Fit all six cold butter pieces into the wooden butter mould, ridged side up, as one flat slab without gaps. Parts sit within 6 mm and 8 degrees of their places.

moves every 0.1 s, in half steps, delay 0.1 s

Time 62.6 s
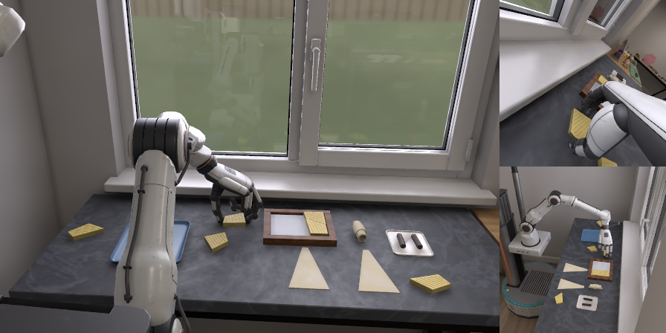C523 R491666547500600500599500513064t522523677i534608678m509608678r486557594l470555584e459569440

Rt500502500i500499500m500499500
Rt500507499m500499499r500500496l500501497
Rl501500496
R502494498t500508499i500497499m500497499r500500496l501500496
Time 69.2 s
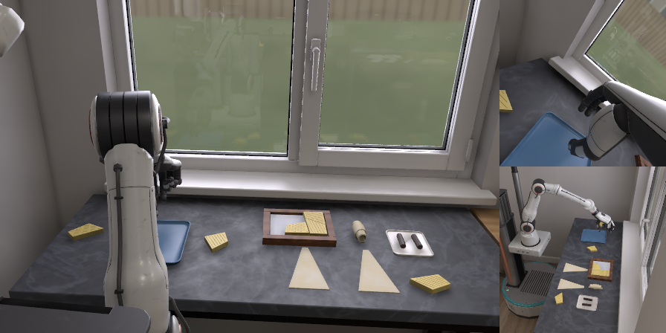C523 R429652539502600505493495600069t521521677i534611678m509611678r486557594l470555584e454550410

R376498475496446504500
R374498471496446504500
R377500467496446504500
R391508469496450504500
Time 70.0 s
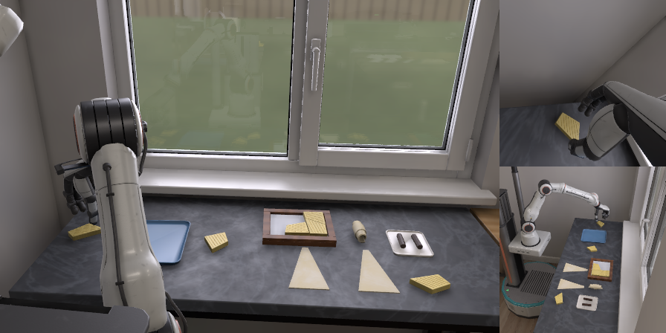C523 R382655529501600501429500570069t521521677i534611678m509611678r486557594l470555584e444556419

R498508496
hold
hold
R502512498t500503500i500497500m500497500
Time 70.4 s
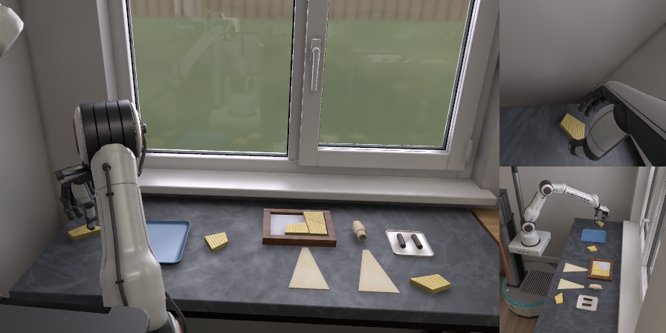C523 R381658528500600500427500569069t521521677i534611678m509611678r486557594l470555584e443557421

R502526498t500505500i500495500m500495500
R502532498t500505500i500495500m500495500
R502528500502500500500t500502500i500499500m500499500
R502524498t500506499i500497500m500498500r500500497l500501498
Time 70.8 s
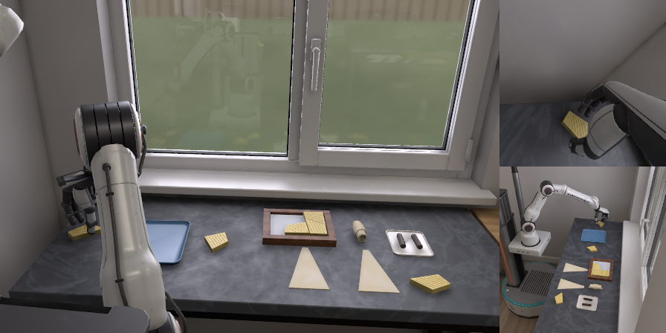C523 R381663528500600499427500569061t521525677i534607678m509607678r486557594l470555584e442558422

R500518496t500501500i500499500m500499500r500499500l500501500
Rt500504499i500497499m500497499r500500499l500500499
R502502498t500499500i500501500m501500500r500500502l501500501
Ri500501500
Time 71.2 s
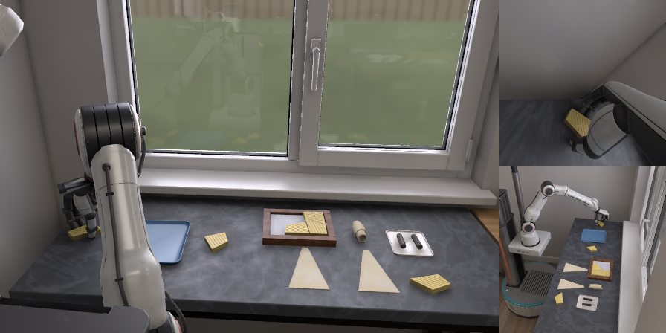C523 R381667528500600500427500569055t522528676i534605678m509605677r486557593l470556584e442558423

Rm500501501
Rt500501500i500498500m500498500
R502496498t500504500i500496500m499495500
R502494498
Rt500504500i500496500m500495500
R500494498t500503500i500496500m500495500
Rt500503500i500496500m500495500
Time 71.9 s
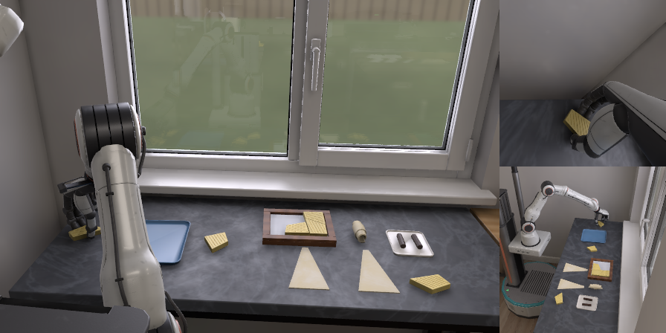C523 R381667528500600500427500569048t522532676i534601678m509600678r486557594l470556584e442558423

Rt500499500i500496500m500501500
Rt500502500i499500500m500499500
R502496498t500506499i500499500m500497499r500500497l500500498
R502494498t500508499r500500496l500500496
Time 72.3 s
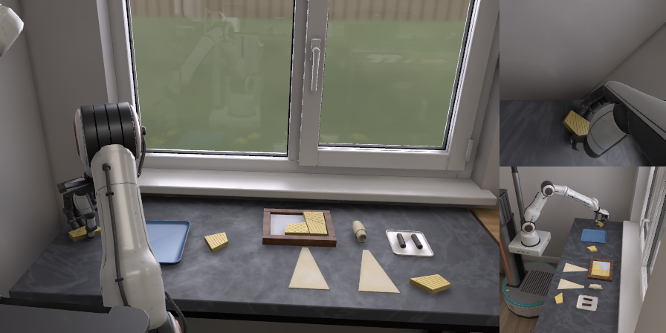C523 R381667528500600500427500569046t522531677i533598678m509598678r486557594l470556584e442558423

R502488498i500497500m500496499r500500496l501500496
R502472498i500497499r500500496l501501496
R506454501500502500500m500495499r500500496l501501497
R529440509500512500500r500500496l500501497
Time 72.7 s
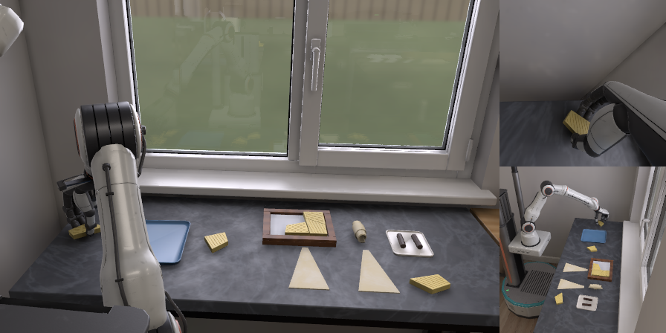C523 R381664528500600500427500569043t522533676i534598678m509598678r486557589l470556580e442558422

R556438522502526502500r500501496l500501497
R587456533504540502500
R611482539504550502500r499501497l500501497
R623496541504554502500
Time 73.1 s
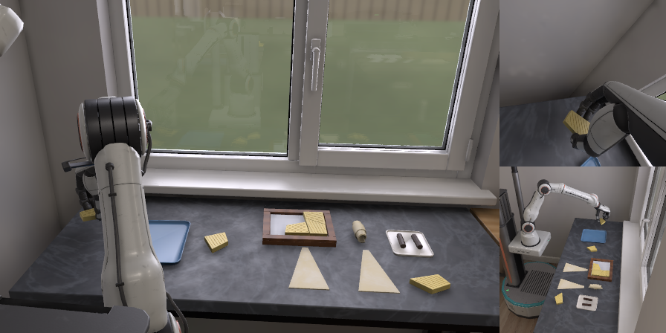C523 R392653533499600502441498581042t522533677i534597678m509597678r486558584l470558576e447554417

R623498537504554500500m500497499r499502498
R621496532504554498500
R624498529504554498500
R624498525506554497500
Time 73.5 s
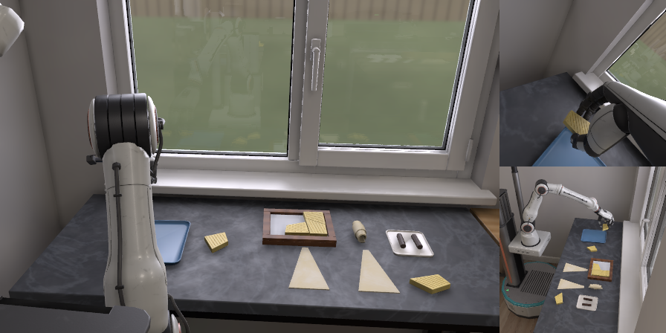C523 R419652542497600505479495598042t522533677i534597678m509597678r486559582l469558574e452552414

R626498523506554497500
R627496521506554497500
R625496517505554494500
R625496513505554494500
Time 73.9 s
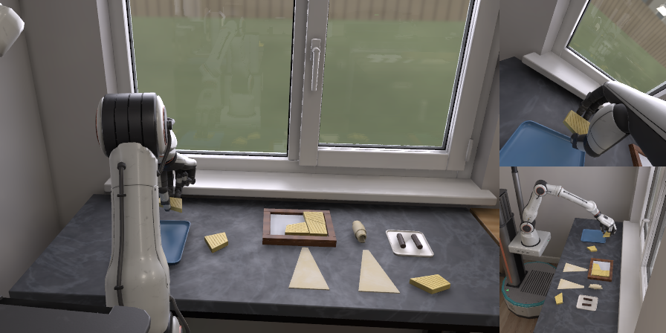C523 R446652547499600509520492598042t522533677i534597678m509597678r485559582l469558574e455552414

R626496509505554494500
R626500505503552492500
R626500503503552492500
R625498499503554494500
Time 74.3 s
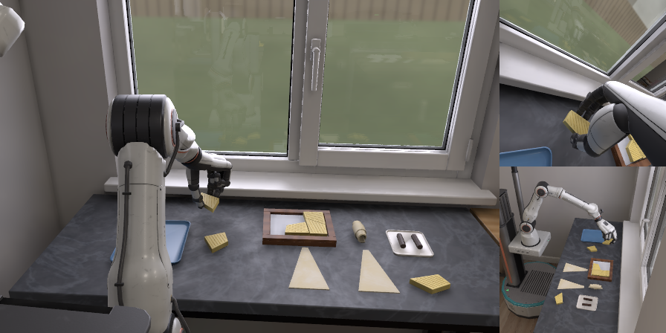C523 R474651549505599510557488582042t522533677i534597678m509597678r485559582l469558574e458553418

R625498495503554492500
R627500493503554492500
R626500489501554492500
R626500485501554492500
